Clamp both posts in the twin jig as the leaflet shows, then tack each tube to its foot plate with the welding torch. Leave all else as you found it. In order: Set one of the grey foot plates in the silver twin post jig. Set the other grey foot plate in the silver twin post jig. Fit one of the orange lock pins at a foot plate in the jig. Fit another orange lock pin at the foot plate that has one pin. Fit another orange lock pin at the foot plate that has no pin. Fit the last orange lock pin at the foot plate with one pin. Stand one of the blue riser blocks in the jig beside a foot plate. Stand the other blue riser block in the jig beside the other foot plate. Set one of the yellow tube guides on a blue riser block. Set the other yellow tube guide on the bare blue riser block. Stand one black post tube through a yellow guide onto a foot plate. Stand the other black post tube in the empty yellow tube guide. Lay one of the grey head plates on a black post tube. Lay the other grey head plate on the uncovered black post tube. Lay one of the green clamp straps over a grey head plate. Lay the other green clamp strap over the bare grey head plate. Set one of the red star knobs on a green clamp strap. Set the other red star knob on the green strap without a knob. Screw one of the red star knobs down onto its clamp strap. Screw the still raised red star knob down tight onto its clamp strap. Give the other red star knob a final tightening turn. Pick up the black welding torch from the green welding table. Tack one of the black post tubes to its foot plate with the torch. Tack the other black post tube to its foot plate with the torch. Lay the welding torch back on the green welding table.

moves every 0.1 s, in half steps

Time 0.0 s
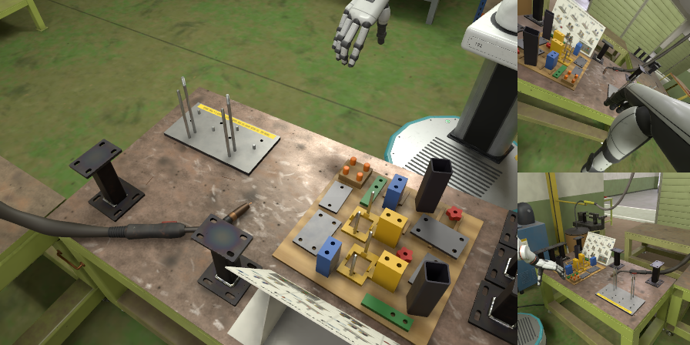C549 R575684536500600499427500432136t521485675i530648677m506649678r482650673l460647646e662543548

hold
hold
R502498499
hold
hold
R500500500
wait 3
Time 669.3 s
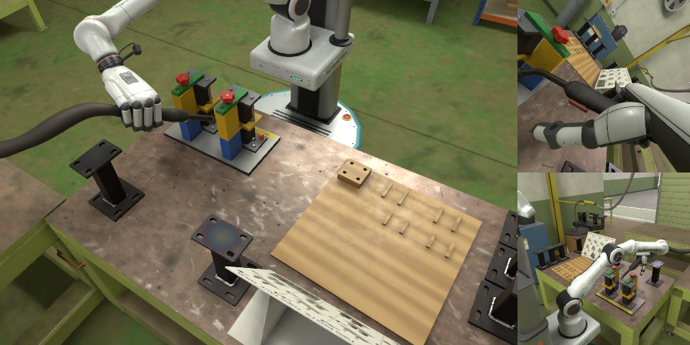C549 R413690453497594466578481441030t626494640i529550644m509540605r490541599l474542589e464620556

hold
Rm500500498
hold
Rl500501498
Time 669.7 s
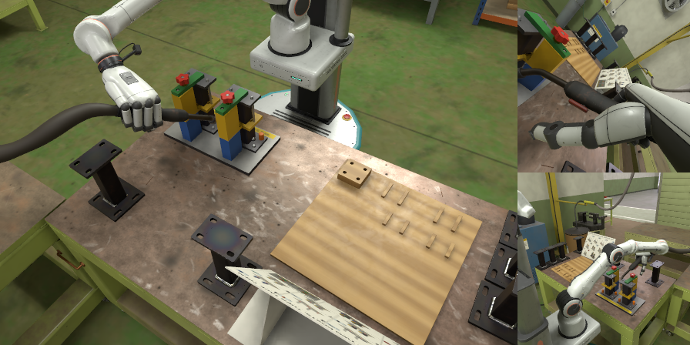C549 R413691453497594466578481441030t626494640i529550644m509540605r490541599l474542589e464620556

hold
hold
hold
hold
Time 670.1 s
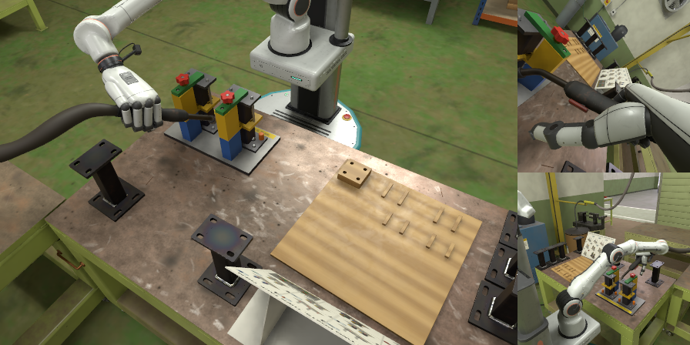C549 R413691453497594466578481441030t626494640i529550644m509540605r490541599l474542588e464620556

hold
hold
hold
hold
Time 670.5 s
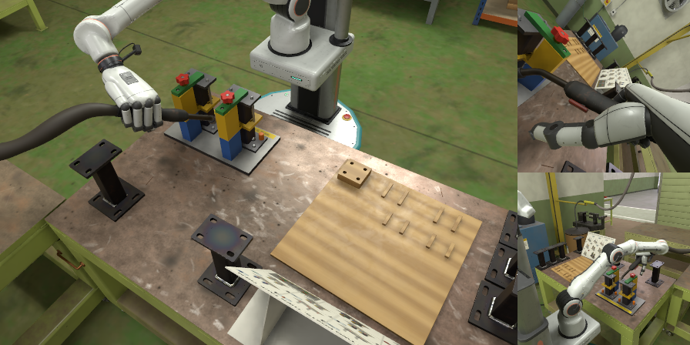C549 R413691453497594466578481441030t626494640i529550644m509540605r490541599l474542588e464620556

hold
hold
hold
hold
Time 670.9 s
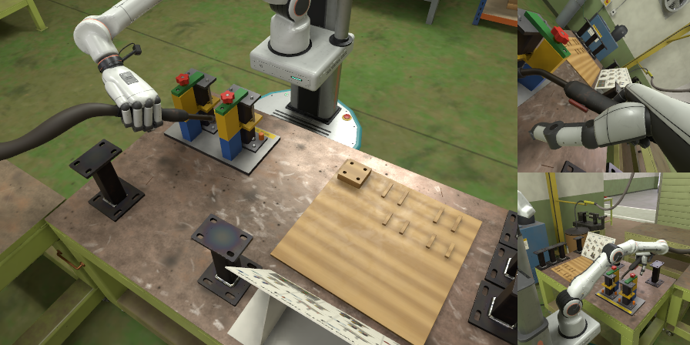C549 R413691453497594466578481441030t626494640i529550644m509540605r490541599l474542588e464620556

hold
Rl501500499
hold
R501498511501500502500r500500499
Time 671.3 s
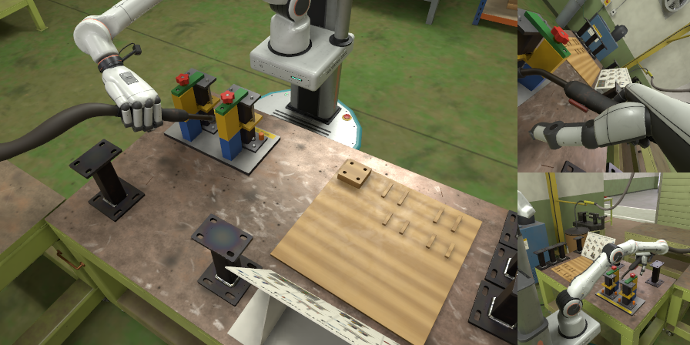C549 R413691453497594466578481441030t626494640i529550644m509540605r490541599l474542589e464620556

R498506523500500504500
R496514533500502504500
R496516538500502504500
R495516531
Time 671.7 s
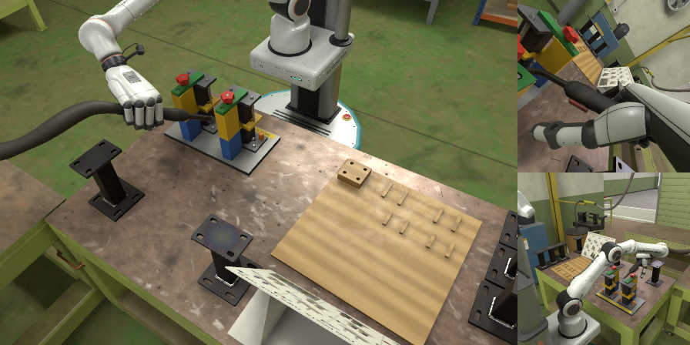C549 R412694459494593465578483440030t626494640i529550644m509540605r490541599l474542588e466616560

R492516524502500504500
R489516514i499500500
R490512507
R491512504
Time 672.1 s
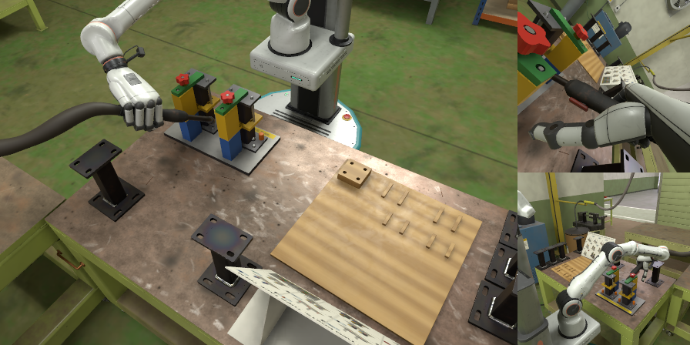C549 R410699462493593465578483440030t626494640i528551644m509540605r490541598l474542588e464617561

R493510504501500502500l500501499
R495508504i500499499
R497500504
hold
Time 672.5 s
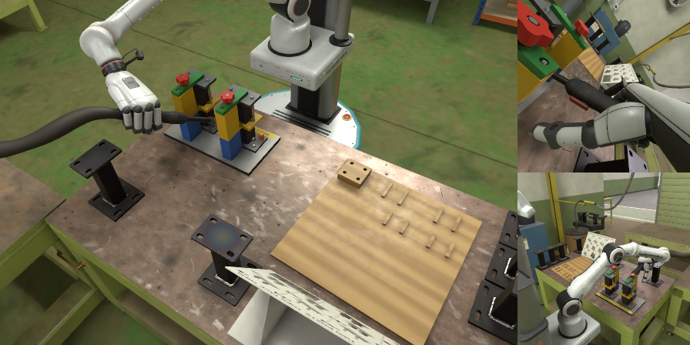C549 R408701462493594466577483439030t626494640i528551644m509540604r490541598l474542588e463618560

hold
hold
hold
hold
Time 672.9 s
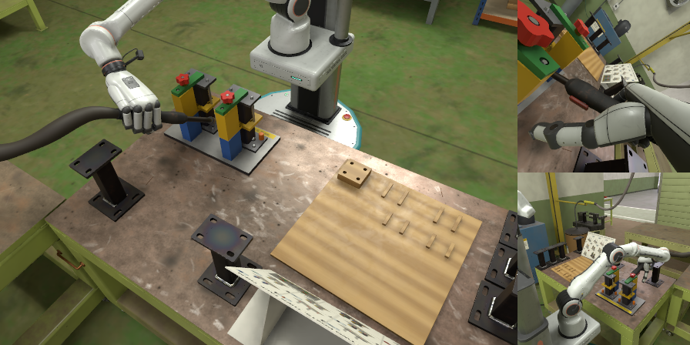C549 R408701462493594466577483438030t626494640i528551644m509540604r490541598l474542588e463618560

hold
hold
Ri500498499
hold
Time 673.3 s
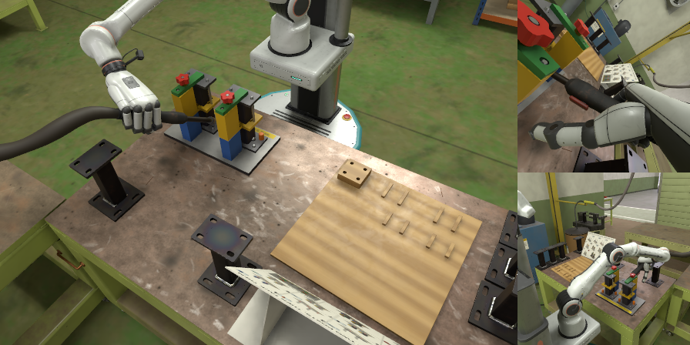C549 R408701462493594466577483438030t626494640i528551644m509540604r490541598l474542588e463618560

hold
hold
hold
hold
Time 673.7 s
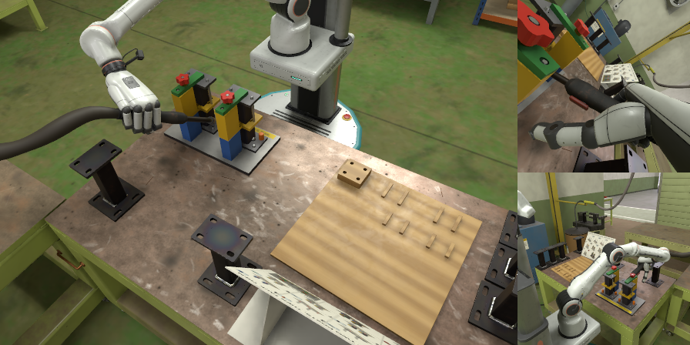C549 R408701462493594466577483438030t626494640i528551644m509540604r490541598l474542588e463618560

hold
Rl499500499
hold
hold
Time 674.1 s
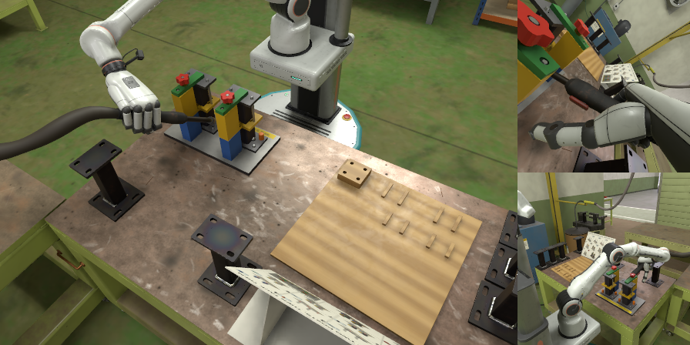C549 R408701462493594466577483438030t626494640i528551644m509540604r490541598l474541588e463618560

Rl500501499
hold
hold
Rm500500499
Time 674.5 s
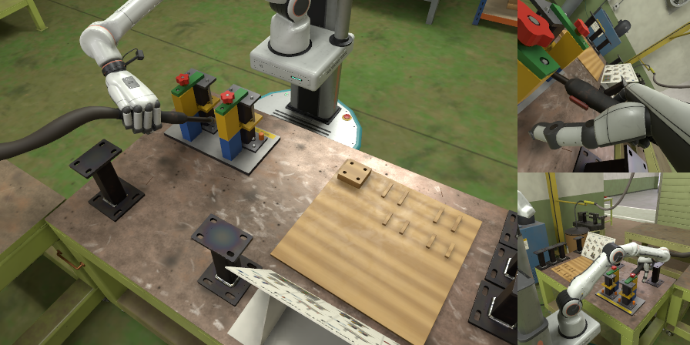C549 R408701462493594466577483439030t626494640i528551644m509540604r490541598l474542589e463618560

hold
Ri500498498
hold
hold
